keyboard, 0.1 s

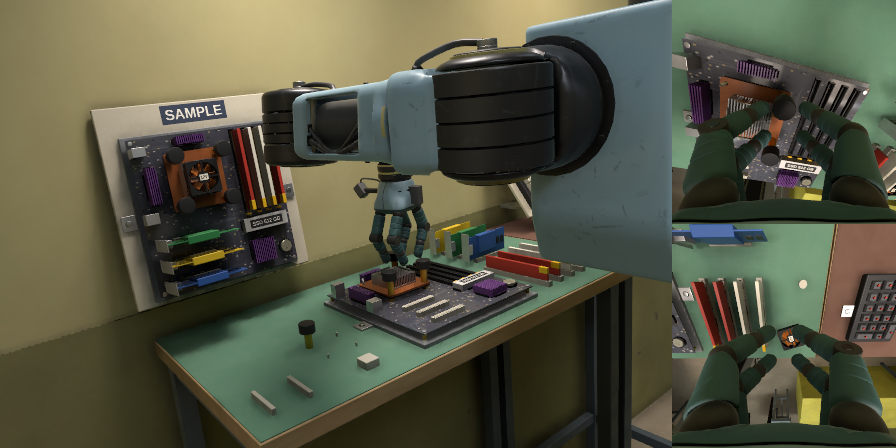R 405 224 1027, 0 100 0, 82 0 57, 16, tips 19 -16 131, 19 16 131, -19 16 131, -19 -17 131. L 88 278 941, 0 100 0, 66 0 75, 29, tips 18 23 131, 19 -23 131, -19 -23 131, -19 22 131. Base. Camera 350, -2 22 98, 99 11 0

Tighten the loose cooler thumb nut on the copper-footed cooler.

L> w5 q13
